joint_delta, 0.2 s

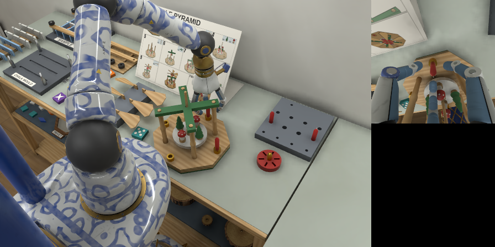R joints -44 57 -52 106 60 48 96, 519 43 85, 3 -2 -100, -71 -71 0, 49, tips 0 -33 146, 28 16 146, -28 16 146. Torso joints 566. Base. Camera -153 -446 879, 52 46 -72, 60 -80 -8

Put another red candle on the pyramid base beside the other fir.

R489478479498472521514501t500500500i500500500m500500500
